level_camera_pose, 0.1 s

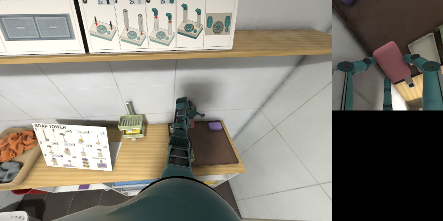R 154 714 518, 0 100 -1, -83 0 -55, 68, tips 0 -39 151, 43 25 152, -33 19 151. Base. Head 16 49. Camera 1603, 0 75 66, 100 0 0
R538678380500600499417500445068t500500500i500500500m500500500 B500500500 E500500

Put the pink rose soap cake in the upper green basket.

R532674376500600498417499445053t500507498i481489497m512494496
